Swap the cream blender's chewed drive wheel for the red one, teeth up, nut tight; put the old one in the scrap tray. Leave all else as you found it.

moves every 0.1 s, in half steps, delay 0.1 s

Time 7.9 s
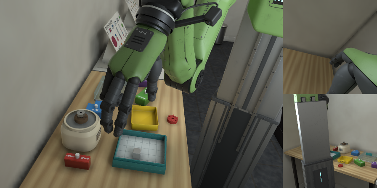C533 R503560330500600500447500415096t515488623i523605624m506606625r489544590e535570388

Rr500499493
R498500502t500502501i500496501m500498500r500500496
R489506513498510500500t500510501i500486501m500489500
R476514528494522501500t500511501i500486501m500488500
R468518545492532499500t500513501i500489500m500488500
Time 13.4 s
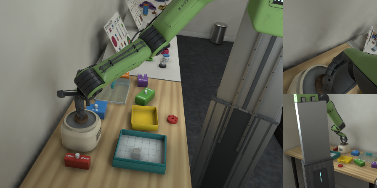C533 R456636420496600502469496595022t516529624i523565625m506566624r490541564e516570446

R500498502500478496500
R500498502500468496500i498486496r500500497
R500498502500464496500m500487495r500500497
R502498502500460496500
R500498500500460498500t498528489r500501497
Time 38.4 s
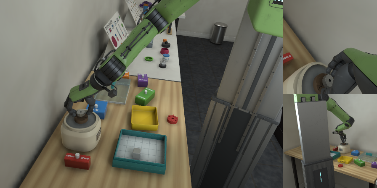C533 R456635420496599516400497492037t516520624i524572625m506573625r490541560e520559473

R497498506480604506500r500499504
R501498506483606510500
R502498504485606513500
R502498504490604517500
R502498504492604521500
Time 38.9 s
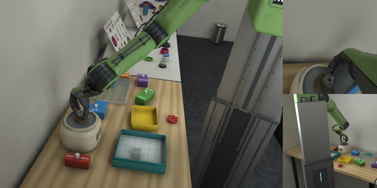C533 R456635420497600499436499577038t515520624i524573626m507573625r490540566e519568457

R504498500496604526500t500505500i500494500m500496500
R506500497501604530500m500495500
R506500495505598532500t500505500i500493500
R504500496507578528500t500504500m500495500
R502500498506552520500t499500500i499498499m499500500
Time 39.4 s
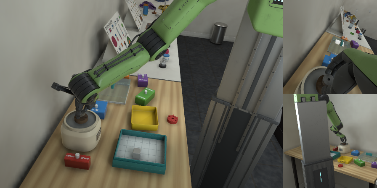C533 R456635420474596510526497597028t516525624i524568626m507569625r490540566e515571437

R502500500503526512500t500505498i499495498m500498499r500500499
Rt501513497i498492498m499495498r500500497
Rt501514496i499492498m500493498
R502498500500500500500i499492498r500500497
R502498500500498498500t501514496i499491497m500494498r500500497
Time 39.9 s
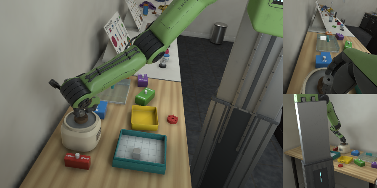C533 R456635420469593519549498587022t515528624i524565625m506566625r490540563e513570431

R500498500497484492500i499491498m500494498
R498498502495464486500t501515496i499490498m500493498r500500497
R499496506494434476500t500514497i499491498m500494498r500501497
R497496506495408468500
R494498505499396468500t500513497r500501498
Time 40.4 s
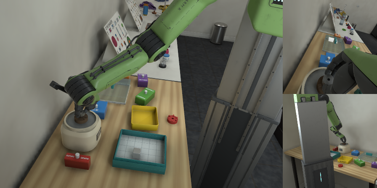C533 R456635420475596509524497597022t515528624i524564626m506566625r490540559e515571438

R494498503501394472500t501512497i498493498m500495498r500501498
R496500500506394477500t501508498i499496499m500497499
R496500498510394481500t501506498m500498499r500501499
R498500498515394485500i499497499m500499499
R498500496519392488500
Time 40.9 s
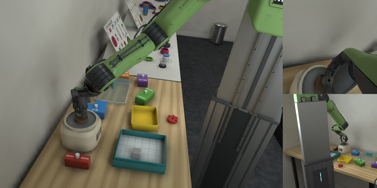C533 R456635421497600499434498575023t515527624i524564625m506566625r490542556e519567458

R500502496519394492500t501510498i499496499m500498500
R502502496522396496500t501516496i499493498m500495499
R504502496522394502500t501522493i499490497m499493497
R504502498523394506500
R506502497523396510500t500519494m500493497r499501500
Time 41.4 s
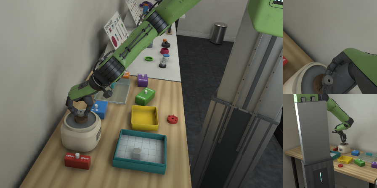C533 R456635420495598517401497487022t516528624i524564625m506565625r490542556e520559474

R506502499523396514500t499518495m500494498
R504504502522394520500t499517495
R504504504520398524500t499516496i499492498
R505504506514422523500t499514496i499494499m500496499
R500504504507450515500t499510497i499496499m500497499
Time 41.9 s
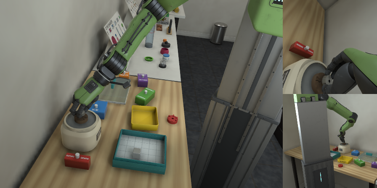C533 R457635420462591517454497411021t516527624i524563625m506564624r489543556e518548484

R496502502500490502500t500504499i499499499m500499499
R494500501495528490500t500499500i500501500m500501500
R490500497490566481500t500498500i500502500m500502500
R488500497484594477500t500497500i500503500m500503500
R490498499480606478500t501497500i500504500m500504500
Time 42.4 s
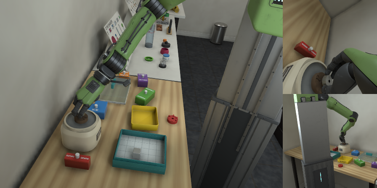C533 R457635420463591517453497412025t516525624i524564625m506566625r489543556e517548484

R494498501478606482500t500495500i500508500m500506500r500498504
R494498501477606488500t499496500m500505500r500499505
R494498503477606492500t499498500r501499505
R494498505478606496500m501502500r501499505
R494498505478606500500i500501500m501501501r500499505
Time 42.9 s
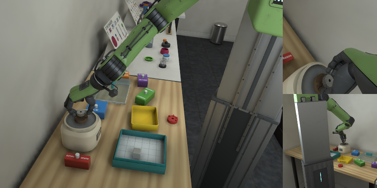C533 R456635420496599516401497489038t516520624i524572625m506572625r489542561e520559473

R496496504480606506500r500499504
R501496506483606510500
R503498506485606513500
R502498504488604517500
R502498502492606521500
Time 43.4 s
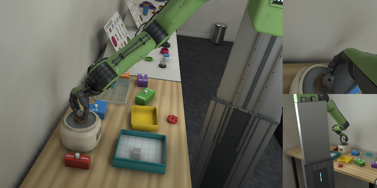C533 R456635420497600499435499576038t515520624i524573625m507573626r490541566e519568458

R504500500496606524500t499504500i500497500m500495500
R506500497501604530500t500505500i500496500
R506500497505600534500t500505500m500494500
R504500498507580530500t500504500i500496500m500495500
R504500498506550520500t500504500i500496500
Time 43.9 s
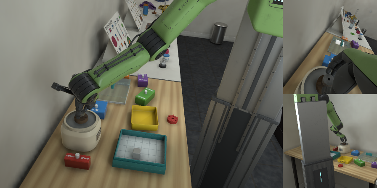C533 R456635420474596510525497597030t515524624i524570625m507568626r490540566e515571437

R500498500500510504500i500496500m500499499
R498498502497472490500i499500500m499497499
R497498506494434476500t500508498i499498499m499494498r500500498
R495498507495408468500t501514496i499495498m499491497r500500497
R495498507499396468500t501515495i499493498
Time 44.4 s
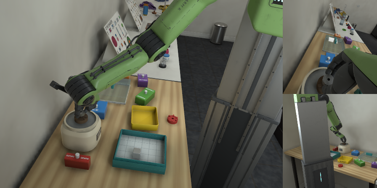C533 R456635420475596509524497597024t516527624i523567625m506566625r490541566e515571438

R494498503503394472500t500515495m500492497r500500497
R494498501506394477500t500517495i499494499m500492497r500500497
R496498498510394481500t500519494i499493499m500491497
R496498498515394485500t500520493m500490496r500500497
R498500496517394488500t500522493i499491498m500489496
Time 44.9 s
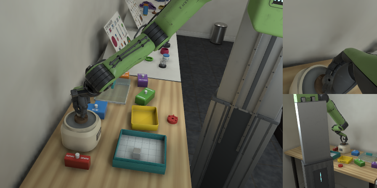C533 R456635420497600500434498575021t516529624i523565625m505564625r490541561e519568458

R500500496520394494500t499520494i500492498m500490496r500501497
R500500496520394498500t499518494i500493498m500491496
R502500496522394502500t498516496i500495499m501492497r500501498
R504500496523394506500t498512497i499498500m501494498r500501498
R504502496523394510500t498510497m501495498r500501499
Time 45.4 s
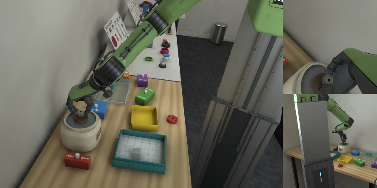C533 R456635420495598517401497488021t516528624i524564625m506564626r490542557e520559474

R506502497523394514500t498507498i499500500m500496498r500501499
R506502499522394520500t498506499m500497499r500501501
R506502501518398524500t498505499i500501500r500500502
R506502503512420521500
R504502504507450515500t499505499i500499500m500498499
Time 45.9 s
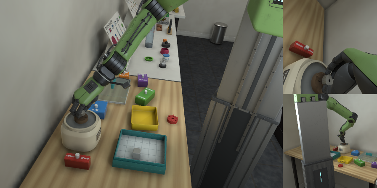C533 R456635420462591517453497412023t514527624i523565625m507565626r490543557e518548484

R500500500502490504500t500502500i500499500m500499500r500500499
R498498496495526490500t501499500i499500500m500501500
R493498495488564481500t501498500i500502500m500502500
R492498497484592477500t501497500i500504500m500504500
R492496499480604478500t501496500i500505500m500505500
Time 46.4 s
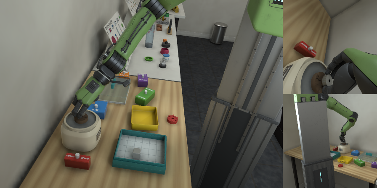C533 R456635420463591517452497412026t514525625i523566625m507566626r490543557e517548483

R494496499478606482500t500495500i500505500m500508499r500499504
R494498501477606488500i500504500m500505499r500499505
R494498503477606492500t500498500r500499505
R494498505476606496500r500499505
R496498504476606502500r500499504
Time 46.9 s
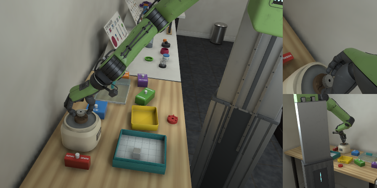C533 R456635420496599516401497489039t514520625i523573625m507574625r490542561e520559474

R499498506480606506500r500499503
R501498506485606507500
R500498504489606511500r500500501
R500498502495604513500
R502498502499604516500
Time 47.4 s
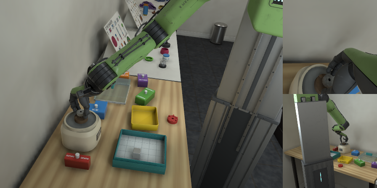C533 R456635420497600500435499576039t514519625i523573625m507574625r490540565e519568457

R504498500502602520500t501505500i500496500m500495500
R504498498506602526500t500506500i500495500
R504498496511596527500t500506500m500495500
R502500498512576521500t500505500i500495500m500495500
R502500498509550515500t500502500i500499500m500498500
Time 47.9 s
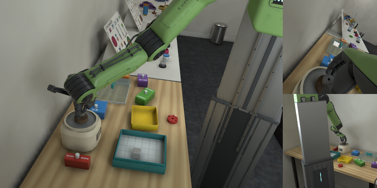C533 R456635420482598512523493597029t515525625i523569625m507569625r490540566e513570434

R502498500505524508500t501509498i500496499m499496499r500500499
Rt502516495i499493498m499493497r500500497
Rt502521493i499490497m499490496
R500500500500500500500r500500497
Rt502521493i499489497m500490496r500500497
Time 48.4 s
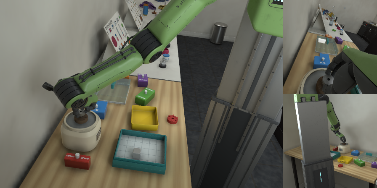C533 R456635420479596520545491589022t515529624i524566625m506566625r490540563e511568427

hold
R500498502500498500500r500500497
R500498502497484494500r500501497
R498498504495466488500
R499498506490438479500t502519494m500491497r500501498
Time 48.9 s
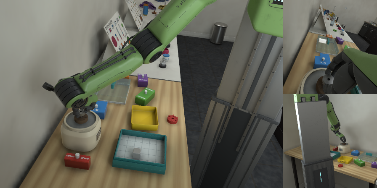C533 R456635420480596519542491590021t515529624i524566625m506565625r490541559e511569428

R497496506489414471500t501518494i498491497m500492497r500501498
R495496507493402470500t501517495i498491498
R494498505496400476500t501516495i498492498m500493497r500501499
R496498502499398484500i499494499m500494498
R498498500499396490500t500515496m500495499
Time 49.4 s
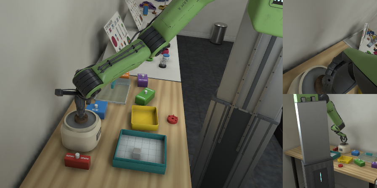C533 R456635421495600503468496595021t515528624i523564625m506564625r490542556e516570447

R498500500502394496500t500514496i500496499m500496499
R500500498504394500500t499513497m500497499
R500500498504394502500t499512497i500497499m500498499
R500500498505400506500t499510497i499498499
R502500498505420506500t498509498i499499500m500499500
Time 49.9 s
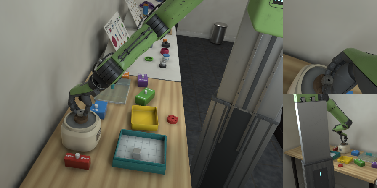C533 R456635421497600503404497529022t516527625i524564625m506564625r490543556e520561471

R502500498502444504500m500499499
R500498498500458504500t498512497i500496500m500497499
R500496500500464504500t500511497i500495499m500495498
R500496500500478502500t501512497i499494499m500494498
Rt501510498i499495499
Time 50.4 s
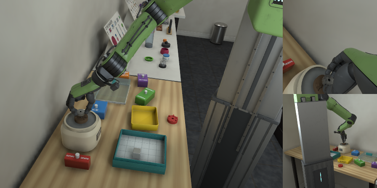C533 R456634420492600503403493477022t514528624i524565625m506566625r490543556e518551481

Rt501509498i499496499m500495499
R500500500500500500500t500508498i499497499m500496499
R500498500t500506499i500498499m500498499r500500501
R498492502500496502500t500504499r500499502
R500484502500494502500i500498499r500499503
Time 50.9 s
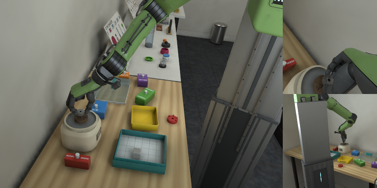C533 R456634420491600502404492473023t514528624i523565625m506565626r490543556e517550481

R504482504t500505499r500499503
R509482507500502500500t501509498i499497500m500496499r500500501
R518486516502514498500t501513497i499495499m500495498r500500499
R527494528502526496500t501514496m500494498r500501498
R531502535501534494500t501511497r500501498
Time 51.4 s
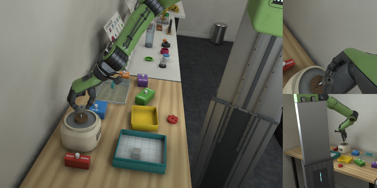C533 R458630422492600503404493474022t514528624i524565625m506566625r490542559e515545484

R536506537501536494500t501509498m500495499r500501498
R536510537499538494500t501508498i499496499m500496499
R534514537500538496500
R534516537500538496500t500507498
R533516535500536496500t500506499m500497499r500500501
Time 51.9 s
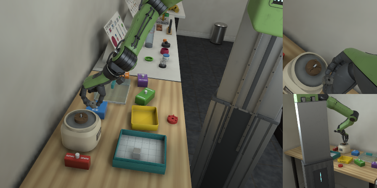C533 R466632432498600505400498507022t515528624i524565625m506566626r490543556e519545487

R535520535500536498500i500497499r500499501
R533522535500538498500
R531524533500538498500r500499501
R531524531500538500500
R531526531500536500500t500506499r500500501
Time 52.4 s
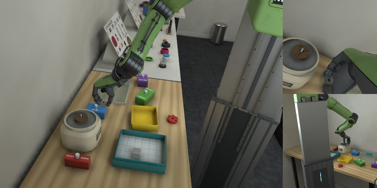C533 R475637442502600504409500540023t515528625i524565625m506566626r490542557e525550487

R529530531500536500500t500505499i499498500r500500501
R527534530500538500500r500500502
R527536528500538500500m500498499
R524538524500538502500t500504499
R522540522500536502500t500503499i500499499r500499502
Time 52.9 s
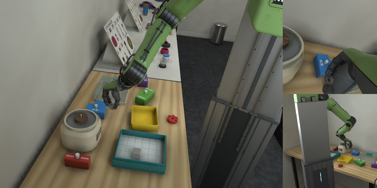C533 R483645449503600503428500569023t515528625i524566626m506566626r490542560e533557484

R518544518500536502500
R516546517502538502500r500499502
R511546511502536504500t501508498i500497500m500497499
R507544507500532504500t501513497i499495499m500495498r500501499
R504538504500524504500t501517495i499492498m500492497r500500497
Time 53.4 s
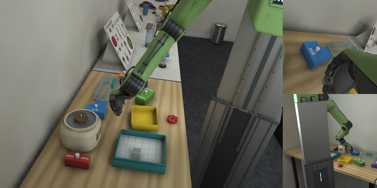C533 R487657454501600503455498589023t515528624i524566625m506566625r490541562e538566476

R502528502500518502500t501515496r500500497
R500520500500510500500t501513496i499493498r500501497
R500516500500506500500t501512497m500493498r500501497
R500510500t501511497i499494499m500494498
Ri499495499r500501498
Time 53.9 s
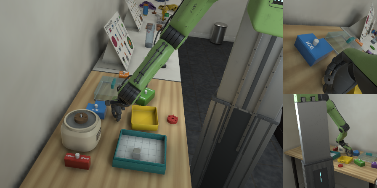C533 R488665455500600503469498595021t515529624i524565625m506565625r490542558e538571469

Rt501510497m500495498
Rt500509498i499496499m500496499
Rt500507498i499497499m500497499
Rt500502500i500499500m500499500
R500498500t500499500i500501500m500501500
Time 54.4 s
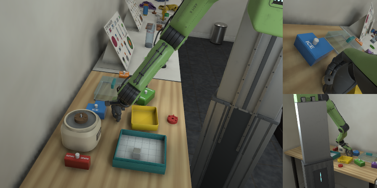C533 R488665455500600503469498595022t515528624i524565625m506565625r490543556e538571468

R500492500500496500500t500498500i500502500m500502500
R500484500500492500500t500497500i500504500m500503500
R500474498500490500500t500496500i500504500m500504500
R500466498502490500500t500489500i500511500m500511500r500498504
R497452494506492501500t500483500i500517500m500517500r500499505
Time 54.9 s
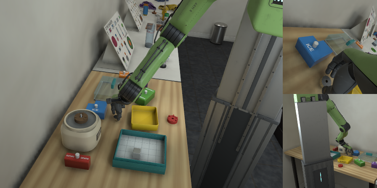C533 R488661455500600503464497593031t515524624i524570625m506570625r490543556e538569471

R491440489508494501500m500515500r500500506
R480430476508492503500r500499506
R466424461507490505500
R455426448506490503500r500499503
R446436441504492504500
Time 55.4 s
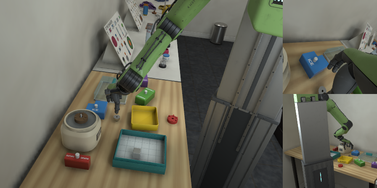C533 R482644449496600509457490590063t515508624i524586625m506586625r490540565e534565476

R440448433500494502500r500500501
R437456431498494502500
R433466430498494500500
R433474432496496498500
R444484441494498497500
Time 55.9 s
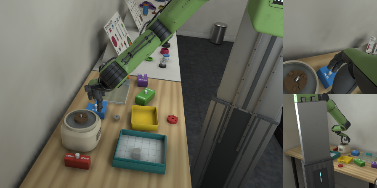C533 R466632431495600508452490587064t515508624i524586625m506586625r490540566e523566465

R455492452494498499500
R467504465494498499500
R476510474496498496500
R487508487
R496502496498500500500
